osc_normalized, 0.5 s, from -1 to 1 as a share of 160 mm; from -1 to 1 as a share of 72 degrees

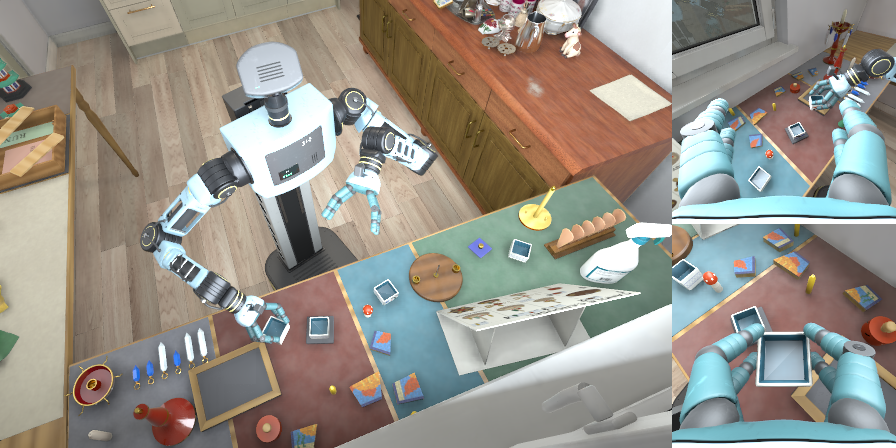R 465 -323 154, 60 37 -71, 52 -85 1, 40, tips 19 -28 131, 19 28 131, -19 34 132, -19 -34 132. L 437 -30 404, 48 -77 -42, -86 -51 -5, 112, tips 19 66 131, 19 -66 131, -19 -66 131, -19 66 131. Base. Camera 891 -331 1233, -47 27 -84, 58 81 -7

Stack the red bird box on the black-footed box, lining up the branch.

[-0.085, 0.220, -0.200, -0.001, 0.000, 0.237, 0.28, 0.000, 0.000, 0.000, 0.000, 0.000, 0.000, 0.000, 0.000, 0.000, 0.000, 0.000, 0.000, -0.001, -0.001, 0.000, 0.000, 0.000, 0.000, -1.00, 0.000, 0.000, 0.000, 0.000, 0.000, 0.000, 0.000, 0.000, 0.000, 0.000, 0.000, 0.000, 0.000, 0.000, 0.000]
